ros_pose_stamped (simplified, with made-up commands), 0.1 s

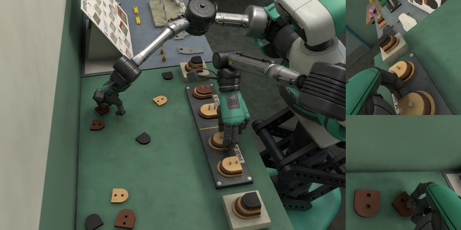R 713 -138 870, -5 6 -100, 64 -77 -8, 33, tips 16 14 110, 16 80 110, 6 43 74, -10 40 66, -21 39 60. L 409 98 907, 3 2 -100, -8 -100 -2, 44, tips 15 -17 125, 24 -75 126, 6 -75 125, -10 -42 60, -21 -40 54. Camera 711 658 1624, -18 -68 -71, -96 27 -1
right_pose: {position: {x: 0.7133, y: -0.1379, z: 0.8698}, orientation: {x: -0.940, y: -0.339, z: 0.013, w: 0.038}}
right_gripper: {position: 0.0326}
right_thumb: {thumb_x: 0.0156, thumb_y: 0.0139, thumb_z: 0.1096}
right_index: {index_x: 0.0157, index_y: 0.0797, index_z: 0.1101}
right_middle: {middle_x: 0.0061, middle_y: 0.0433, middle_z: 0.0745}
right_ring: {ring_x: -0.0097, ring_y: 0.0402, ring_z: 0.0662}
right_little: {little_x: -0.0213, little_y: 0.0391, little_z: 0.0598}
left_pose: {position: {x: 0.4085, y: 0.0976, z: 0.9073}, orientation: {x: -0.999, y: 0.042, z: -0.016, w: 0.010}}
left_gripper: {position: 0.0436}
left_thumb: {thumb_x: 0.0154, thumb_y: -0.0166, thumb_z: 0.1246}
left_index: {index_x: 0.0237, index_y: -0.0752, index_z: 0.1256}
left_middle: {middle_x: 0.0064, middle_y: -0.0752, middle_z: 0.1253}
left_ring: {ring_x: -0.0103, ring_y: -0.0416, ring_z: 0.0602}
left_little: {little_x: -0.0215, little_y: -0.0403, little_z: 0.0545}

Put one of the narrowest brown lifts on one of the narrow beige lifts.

right_pose: {position: {x: 0.6922, y: -0.1360, z: 0.8683}, orientation: {x: -0.940, y: -0.339, z: 0.017, w: 0.041}}
right_gripper: {position: 0.0329}
right_thumb: {thumb_x: 0.0156, thumb_y: 0.0137, thumb_z: 0.1095}
right_index: {index_x: 0.0155, index_y: 0.0800, index_z: 0.1107}
right_middle: {middle_x: 0.0061, middle_y: 0.0437, middle_z: 0.0745}
right_ring: {ring_x: -0.0098, ring_y: 0.0401, ring_z: 0.0665}
right_little: {little_x: -0.0211, little_y: 0.0391, little_z: 0.0601}
left_pose: {position: {x: 0.4086, y: 0.0976, z: 0.9067}, orientation: {x: -0.999, y: 0.043, z: -0.016, w: 0.010}}
left_gripper: {position: 0.0291}
left_thumb: {thumb_x: 0.0158, thumb_y: -0.0221, thumb_z: 0.1241}
left_index: {index_x: 0.0235, index_y: -0.0731, index_z: 0.1254}
left_middle: {middle_x: 0.0063, middle_y: -0.0723, middle_z: 0.1240}
left_ring: {ring_x: -0.0100, ring_y: -0.0415, ring_z: 0.0604}
left_little: {little_x: -0.0211, little_y: -0.0402, little_z: 0.0544}
